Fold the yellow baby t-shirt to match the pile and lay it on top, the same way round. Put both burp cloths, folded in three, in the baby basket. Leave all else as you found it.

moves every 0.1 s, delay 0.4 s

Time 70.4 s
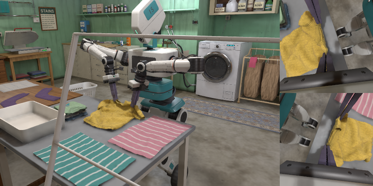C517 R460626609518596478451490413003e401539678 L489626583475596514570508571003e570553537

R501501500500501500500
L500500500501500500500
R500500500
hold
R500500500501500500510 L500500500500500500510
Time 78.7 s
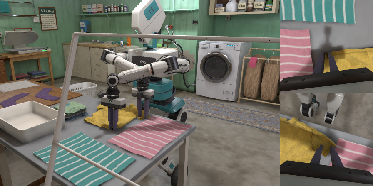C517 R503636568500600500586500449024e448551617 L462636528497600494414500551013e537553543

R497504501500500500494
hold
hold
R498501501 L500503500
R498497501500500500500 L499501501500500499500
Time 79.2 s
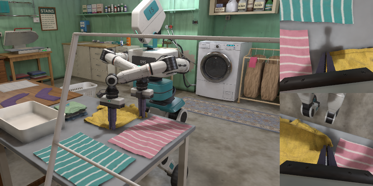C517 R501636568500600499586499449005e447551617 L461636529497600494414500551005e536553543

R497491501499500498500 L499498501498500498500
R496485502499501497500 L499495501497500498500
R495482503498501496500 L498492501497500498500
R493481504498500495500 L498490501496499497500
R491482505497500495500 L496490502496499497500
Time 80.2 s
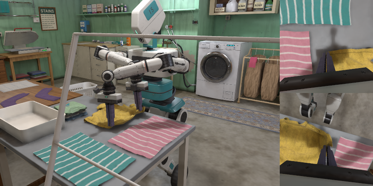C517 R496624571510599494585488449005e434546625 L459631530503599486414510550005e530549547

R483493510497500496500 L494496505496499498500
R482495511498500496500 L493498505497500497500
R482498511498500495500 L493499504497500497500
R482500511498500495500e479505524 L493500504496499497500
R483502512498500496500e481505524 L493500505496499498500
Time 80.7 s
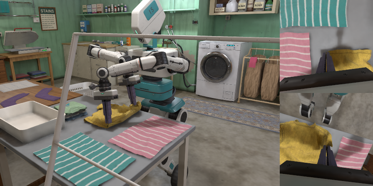C517 R487619576518598489584478450005e421545636 L456628532509597478414518548003e523548552

R483503511498500496500e482508523 L493501505496499498500
R483506510498500496500e482511524 L493502504496500497500
R483507510497499495500e483511526 L493503503496500497500
R484510510497500495500e484514526 L494505503496499497500
R485513509497500495500e487516523 L494506504496499497500
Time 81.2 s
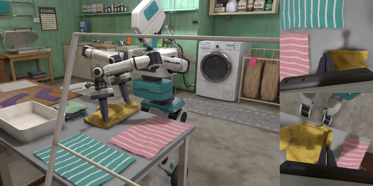C517 R477619583527595484581469451005e409549649 L452628535514595472415526545003e516549557

R488515507497500495500 L495507503495499497500
R490516506497500495500 L496506502495499497500
R493516505498500496500 L498507502496499497500
R496515503498500496500 L498507501497499497500
R498511501498500497500 L499505500497499498500
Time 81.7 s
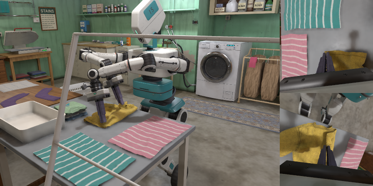C517 R469625587536591479578458453005e401557662 L448630536520591465416535542003e508553565

R499507500 L500503501
R499504500499500499500
hold
hold
hold
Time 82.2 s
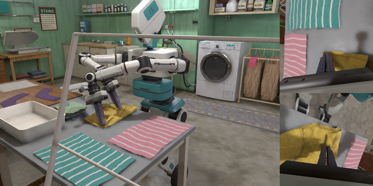C517 R467632589542587476575451455005e398563668 L447633537525588460417541538003e503556569

R500500501502500502500 L499500500501500501500
R499500501503500505500 L499500500503501503500
R497499501505500508500 L500500499506502506500
R496499503507500511500 L500500499508502508500
R496499503507500513500 L500500500510502508500
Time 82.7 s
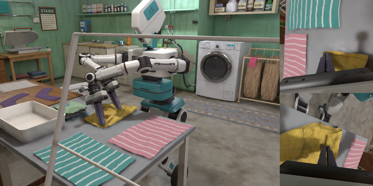C517 R466632589542588476575452455005e398563668 L447633537525588460417540538003e504556569

R495498503507500513500 L499499500509502508500
R496498502506501509500 L499499500507502507500
R498499501504501505530 L500499500504501504527
R499500501 L500500500502500502500
hold
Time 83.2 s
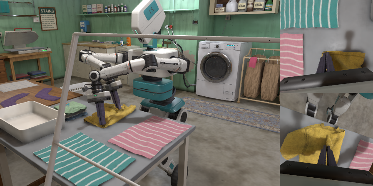C517 R464631590522597487583474451005e403555657 L447633537510596473414523546003e513552559

L500500500
hold
hold
hold
R498500502500500501500 L498500501
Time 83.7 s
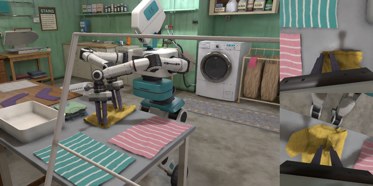C517 R464631591518598490584479449035e404553655 L447633537506597476414517548030e516551556

R494500504501500502500 L496500502501501501500
R489500506502500503500e499494504 L492500505502501503500
R484500509502500504500e498492508 L488500508502501504500
R480499513503500504500 L483499510503501504500
R478498514503500505500 L481499512503501504500
R479496513503499505500 L482497511503501505500
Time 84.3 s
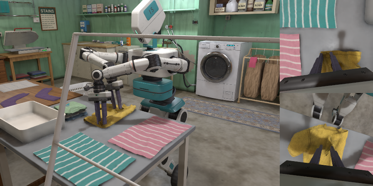C517 R461631592515598491584482449035e404552656 L445633538504597478414514548030e516552556

R481492512503500504500 L484493511502501505500
R484486509502500503500 L486485511502501504500
R486480507502500503500 L488479510502501504500
R488478505 L491476508502500504500
R490478504501500502500 L493477507501500504500
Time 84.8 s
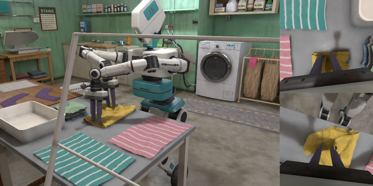C517 R450629599507600496585492449035e402549662 L436631544495598483414505551030e513553559

R489479503502500502500 L494477508501501504500
R490479503502500502500 L496477509501501504500
R491481502501500502500e503488504 L498478508501501504500
R493484501501500502500 L499482508501501503500
R495488500 L500487505500500502500
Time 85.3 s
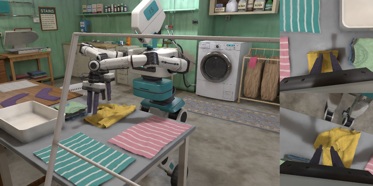C517 R443617602503600499586497449035e402544667 L430618549488598486414497552030e514547560

R497493500501500501500 L500493503500500501500
R499497500 L500496502
L500499501
hold
hold
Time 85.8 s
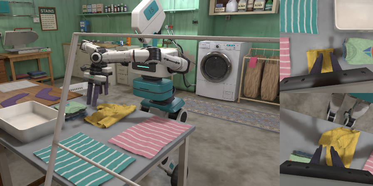C517 R439609602500600500586500448035e403540668 L430609552482597486415492552030e517542559

R499502503 L496503501
R497505506500500500503 L492505502499500500500
R496511510 L486510504497499499500
R495515513500500500506 L481514506496499499503
R494520515 L480519506496499499500
R495523513 L482523505495499499500
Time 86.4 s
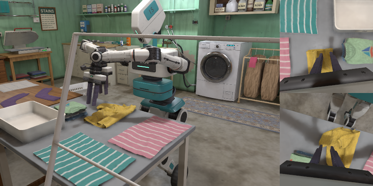C517 R439610603500600500586500448035e403540669 L429610553483598486415492553030e515543560

R497526508 L488526503496500499500
R498527504 L494527501497500500500
R500526502e497510500 L498526499
R500524501e498507499 L499524500499500500500
R500517500 L500517500
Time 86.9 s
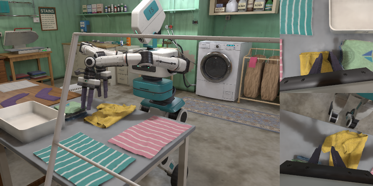C517 R436620610500600500586500448041e399546675 L419620556485597479414498552033e504551570

R500510500 L500510500
R500505500 L500504500
hold
hold
hold
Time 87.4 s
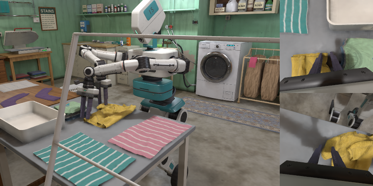C517 R436632611500600500586500448041e398551674 L418632556486596477414500552033e502557571

R500500500 L500501500
R500501500 L500502500
R500503500 L500503500
R500504500 L500504500
R500503500 L500504500
R500503500 L500503500
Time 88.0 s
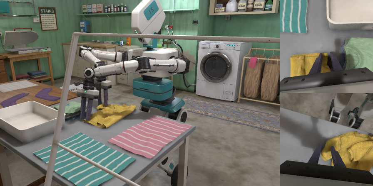C517 R436633611500600500586501448041e398551674 L418633556486596477414500552033e502557571

R501504500 L500503500
R501504500 L500504500
R500503500 L500504500
R500503500
R500504500500499500487 L501504499500500500489
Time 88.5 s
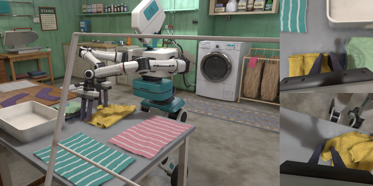C517 R436635611500600500586500448041e398552673 L418635556486596477414500552033e502558571

R501503499 L502504499
R502503499500500500474 L502504498501500500478
R502503499 L502504499501500500500
R502503499501500500493 L502504499500500500494
R502503499501500500493 L503504499500500500494
R502503499 L502504499
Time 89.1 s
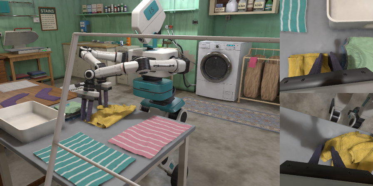C517 R437636610500600499586500449019e398552673 L419635555485596476414500551015e503558570

hold
L501504499
hold
hold
R500501500 L501502499501500499500
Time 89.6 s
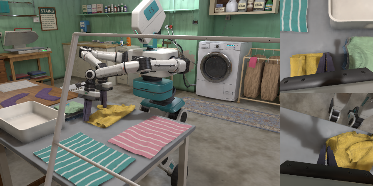C517 R438636610499600500586500449007e399552671 L419635555485596476414499552004e504557569

R500497500 L501501499
R501491499 L501498499502500500500
R503485499500500500495 L501494499502501501500
R505481497 L501491499503501502500
R506480496501500500500 L502490499503501502500
R509481494 L503491498503501502500
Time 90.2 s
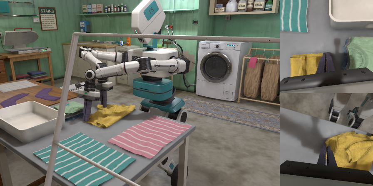C517 R438634609499600500586500449006e399551671 L420635555485596478414498552003e504557568

R512483493 L504492496504500502500
R514485491500500501500 L505493496504501502500
R516487490 L506494496503501502500
R517490490501500500500e510489482 L507495496503501502500
R518491489 L508496496503501502500
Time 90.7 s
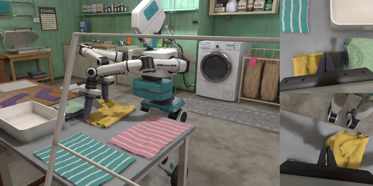C517 R443624607499600501586501449006e401547668 L421630554481597484415492553003e508555563

R519493488500500500500 L508497496503501502500
R519496488500500501500 L507498496504501502500
R519499488 L507499495504500503500
R519502488 L508501495503500503500
R519504489500500500500 L508502495503501502500
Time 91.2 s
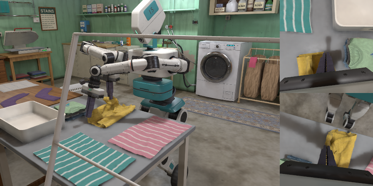C517 R452618601498600502586502449004e406541658 L425627552477597490417485554003e515553556

R518504489 L507502495504501502500
R518507489500500501500 L507504496504501502500
R517511489 L507506497504501503500
R514515491 L506507496504501503500
R511516493500500501500 L504507497504501503500
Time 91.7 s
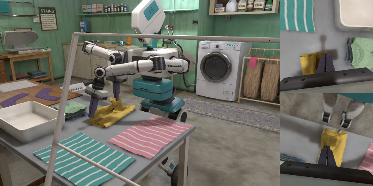C517 R463619595497600502586504449004e413541647 L429628549472596497418478553003e523554550

R508517495e509504488 L503508498504500502500
R506516496 L503508498503500502500
R503511498500500500500 L501505499502501502500
R501507500 L500504500
R500504500
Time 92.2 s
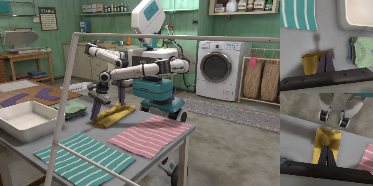C517 R470627590495600503586506449004e419544638 L432631547467594505420470552003e529558546

hold
hold
hold
R500500500501500500500
hold
